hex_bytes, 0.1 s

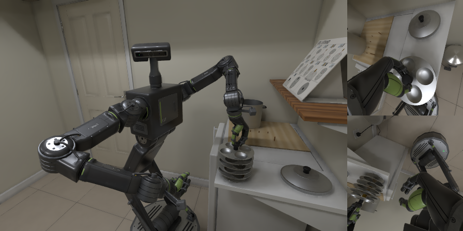R 33 476 578, 60 -5 80, -7 99 11, 17, tips 15 31 124, 23 63 125, 6 63 125, -10 40 66, -21 39 60. L 283 415 740, -29 95 -15, -83 -32 -45, 27, tips 15 -27 124, 23 -69 125, 6 -68 125, -10 -40 62, -21 -40 56. Base. Camera 1450, -1 34 94, 100 4 0

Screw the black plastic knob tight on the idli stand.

8007FF805800800800D358008008008008008008008008008008008008008008007F97F97FE7F972CA53E068008008008008008008008008008018017EE800800800800800800
